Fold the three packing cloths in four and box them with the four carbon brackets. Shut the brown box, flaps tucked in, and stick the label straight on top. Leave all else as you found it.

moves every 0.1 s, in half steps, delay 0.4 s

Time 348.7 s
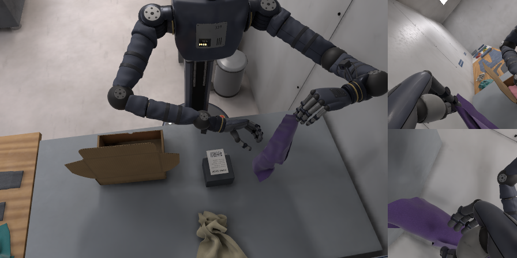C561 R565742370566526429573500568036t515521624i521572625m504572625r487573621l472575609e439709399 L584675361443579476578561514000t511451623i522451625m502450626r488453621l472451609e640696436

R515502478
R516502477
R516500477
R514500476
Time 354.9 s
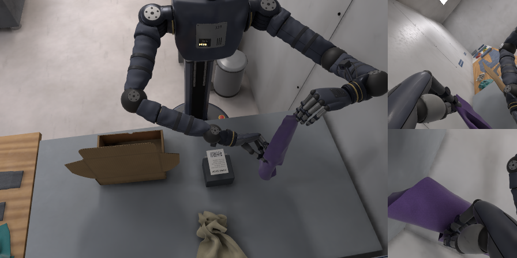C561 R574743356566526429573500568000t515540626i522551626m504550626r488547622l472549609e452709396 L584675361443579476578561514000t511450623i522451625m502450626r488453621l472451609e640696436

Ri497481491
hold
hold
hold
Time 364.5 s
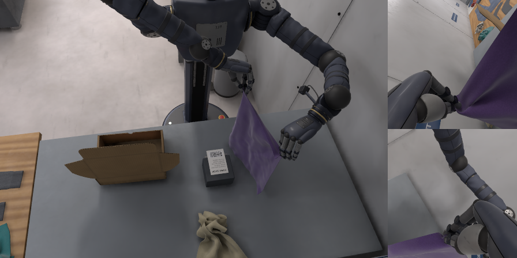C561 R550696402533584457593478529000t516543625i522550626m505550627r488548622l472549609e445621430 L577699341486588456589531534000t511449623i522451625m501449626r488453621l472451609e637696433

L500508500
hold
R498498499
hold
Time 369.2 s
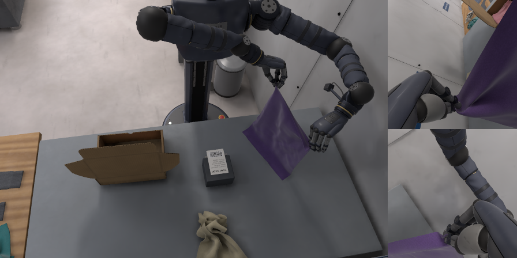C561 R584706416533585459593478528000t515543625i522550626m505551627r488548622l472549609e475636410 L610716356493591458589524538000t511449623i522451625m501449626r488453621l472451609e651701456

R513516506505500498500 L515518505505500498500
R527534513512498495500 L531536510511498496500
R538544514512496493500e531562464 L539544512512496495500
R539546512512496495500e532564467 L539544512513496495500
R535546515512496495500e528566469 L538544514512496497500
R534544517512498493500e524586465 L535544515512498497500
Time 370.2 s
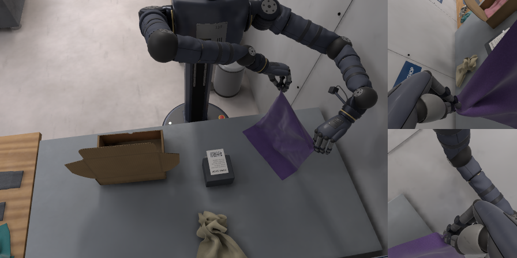C561 R592717420538588470591471528000t515543625i522550626m505551627r488547622l472549609e482651402 L619726359497595468589517542000t511449623i522451625m501449626r488453621l472451609e652702458

R535544515512498493500e517616493 L535542515513498495500
R535544515512498493500e519610503 L533540514513498495500
R535544515512498493500e519608511 L535542515513498495500
R534544517512498493500e515608519 L536544513513498495500
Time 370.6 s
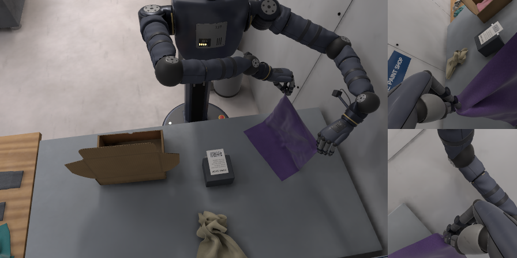C561 R600726423542588479589464526000t515543625i522550626m505551627r488547622l472549609e487672396 L627736363501597477589510545000t511449623i522452625m501449626r488453621l472451609e652703459

R533544514512498493500e515602525 L536540513512498495500
R533544514512498493500e515592529 L533542514513500495500
R531540513512500493500 L531540513512500497500
R528536511512500495500 L529534510511500496500
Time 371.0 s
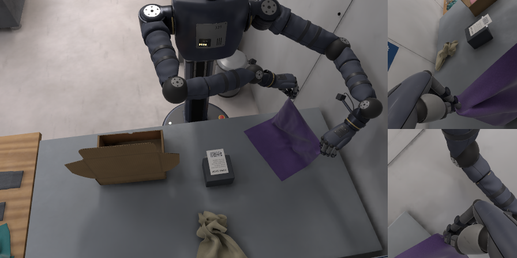C561 R608736427547588488587457524000t515543625i522550626m505551627r488547622l472549609e491695396 L635745366504599486588503546000t511449623i522452625m501449626r488453621l472451609e652704459

R522528511509500495500 L522526509508498497500
R514518507506500496500 L514518507505498498500
R507508504 L507510504504500497500
R502502501
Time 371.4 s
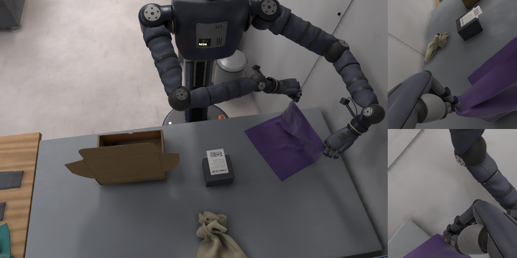C561 R615745430551586497585451521000t515543625i522550626m505551627r488547622l472549609e494714402 L642754369507600496588496547000t511449623i521452625m501449626r488453621l472451609e651705457

hold
hold
hold
hold
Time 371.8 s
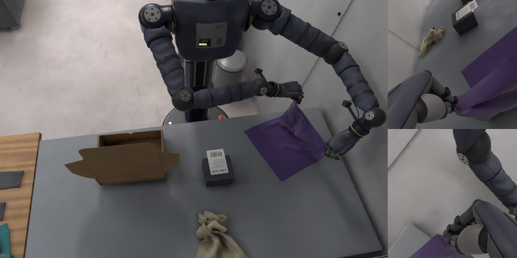C561 R619749431553585501583448518000t515543625i522550626m505551627r488547622l472549609e497717404 L646758371508600500588492547000t511449623i521452625m501449626r488453621l472451609e650706456

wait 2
R493504496 L496502498
R487510496e487514500 L492506498
R479516492500498500500e477526502 L487512496500498500500
R474522490e471522499 L483516494
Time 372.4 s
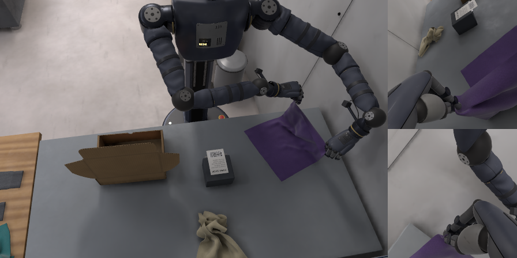C561 R619749432553585501583448518000t515543625i522550626m505551627r488547622l472549609e497717404 L646758371509600500588492547000t511449623i521452625m501449626r488453621l472451609e650706455

R467528486e469508491 L479520492
R465530485502498501500 L476520490500498500500
R463530484 L476522490
R461530483502498501500 L476522490
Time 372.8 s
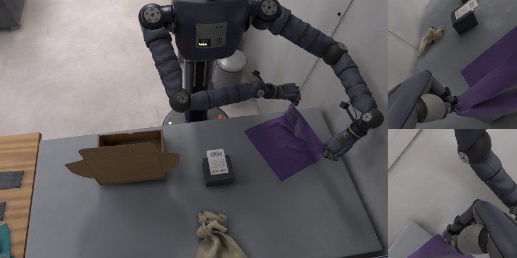C561 R616752430553585501583448519000t515543625i522550626m505551627r488547622l472549609e494720404 L644760370509600500587492548000t511449623i521452625m501449626r488453621l472451609e650707455

R461532483 L476522490499498502500
R461532483501498503500 L476522490
R463530484 L476522490498498499500
R463530484 L476522490
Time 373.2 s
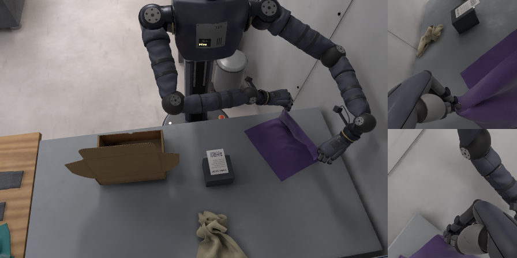C561 R608758427552585502583448519000t515543625i522550626m505551627r488547622l472549609e487721402 L639765368509600501587492549000t511449623i521452625m501449626r488453621l472451609e649709454

R463532484502498501500 L476522490500498500500
R461532483 L476522490
R462530482500498500500 L476522490500498500500
R462530486501498503500 L476522490500498500500
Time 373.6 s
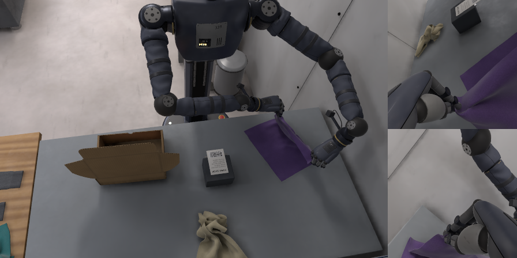C561 R600765423552586503584449520000t515543624i522550626m505551627r488547622l472549609e480721400 L634770366509600500586492550000t511449623i521452625m501449626r488453621l472451609e647711453

R463530484501498503500 L476522490500498500500e492504489
R463532484 L476522490
R461532483500498500500 L477522489500498500500
R461532485502498501500 L476524490
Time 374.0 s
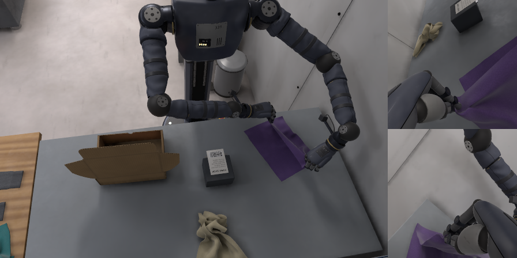C561 R592771420551586504583449521000t515543624i522550626m505551627r488547622l472549609e474719399 L629774364508600500586493551000t511449623i521452625m501449626r488453621l472451609e645714451

R461530483 L478522491498498499500
R463532484501498503500 L478520491498498499500
R467534486 L479526492
R472538489 L480534490500498500500
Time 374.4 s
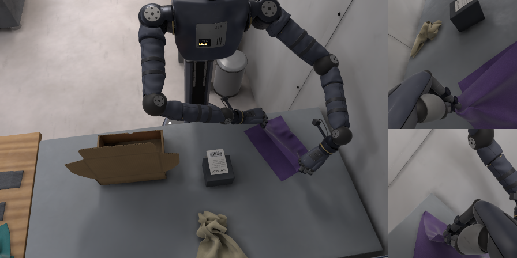C561 R585777417551586505584450522000t515543624i522550626m505551627r488547622l472549609e470716397 L625779362508600501585493552000t511449623i521452625m501449626r488453621l472451609e643715448

R478538491 L482536491
R483536494 L486534493
R488528497 L489526495
R491520500 L493518496
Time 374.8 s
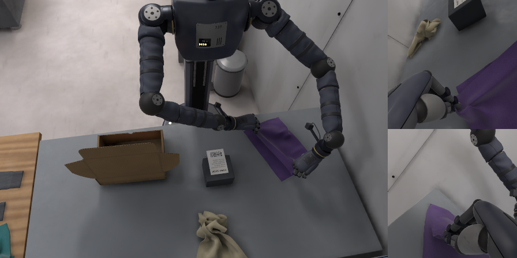C561 R577785413550587506584450523000t515543624i522550626m505551627r488548622l472549609e468713396 L619785360509600500585492553000t511449623i521452625m501449626r488453621l472451609e640718447

R496508500 L496508498
hold
L500500500
hold
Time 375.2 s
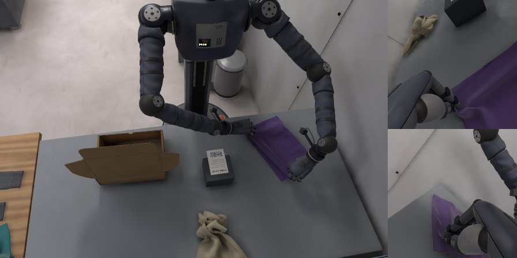C561 R574792412549587507584450523000t515543624i522550626m505551627r488548622l472549609e467715397 L616791358509600501584492553000t511449623i521452625m501449626r488453621l472451609e637722445

R497500501
R495500502 L498500499
R491502500 L495502497
R488502501 L493504496
R488502501 L493504496
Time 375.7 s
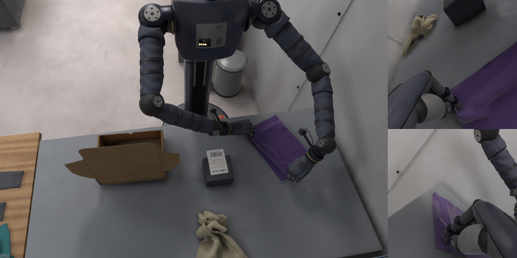C561 R573793412549587506584451523000t515543624i522550626m505551627r488548622l472549609e467716397 L616792358509600501584492553000t511449623i521452625m501449626r488453621l472451609e636722444

R488502503 L492502498
R489502504 L492502498
R492500503
R496500503
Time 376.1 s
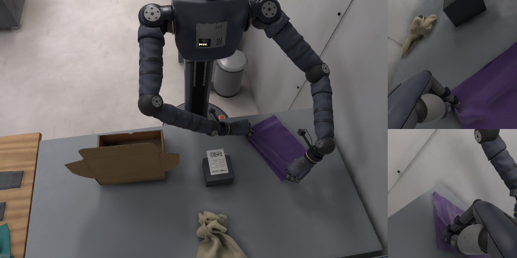C561 R572793412549587506584451523000t515543624i522550626m505551627r488548622l472549609e466716397 L615793358508600501584493553000t511449623i521452625m501449626r488453621l472451609e636723444

hold
Rr500498499
Rr500499499 L501500498t508471484i497518491
R496498503t503520490i498494497m499497496r499507501l498507502 L499500497t507485493i499507497m502504497r499492502l498493501
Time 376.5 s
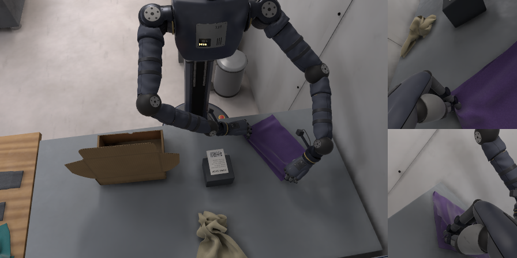C561 R570794412549587506584450523000t515543624i522550626m505551627r488549622l472549609e464716397 L613793358508600501584492553000t511449623i521452625m501449626r488453621l472451609e635723444

R496498500t500492500i500512501m498514500r499519501l497520502 Lt505514502i500485502m502486500r499479502l498478502
R494498499t500476501i500528500m499527499r500527500l499527501 L497498496t503533502i501470501m501473500r499468501l500470500
Rt502467501i499526500l502525498 Lt504537502i499469501m501479500r500478499
R496498498i499517499m501513498r501510498 L496500498t504532500i498480499m501485499r501490498l502489498
R494502495t501477499i499508499m500507499r501507499l502508498 L496502498t501513499i499491499m501493499r501495499l501494499
R494506495t500479499 L495500497
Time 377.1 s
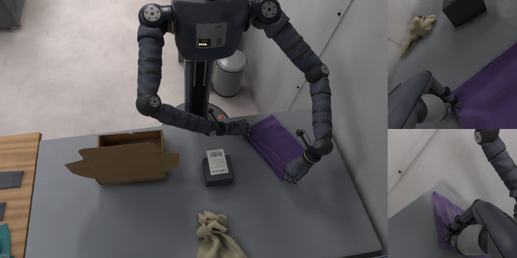C561 R570793412549587506584450523000t514544623i522553626m504555627r487556623l470557611e464716397 L613794358508600501584492553000t511449622i522452625m502445626r487445623l470443611e635723443

R494506495t500480500i500502500m500503500r500504500 Lt500499500i500498500
Rt500481500 L496500498t500499500
R493508496t500482501
R493508496t500483501 L496502498
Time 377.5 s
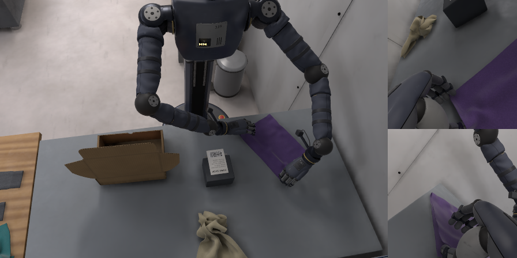C561 R569792412550586506584450523040t515523623i521578625m504578625r487577622l472581609e463715397 L613793357509600500584493553051t515487624i521421625m503422625r487423622l472420610e635723443

R493510496 L497502496
Rt500484500 L497500496
R495512497
Rt500484500
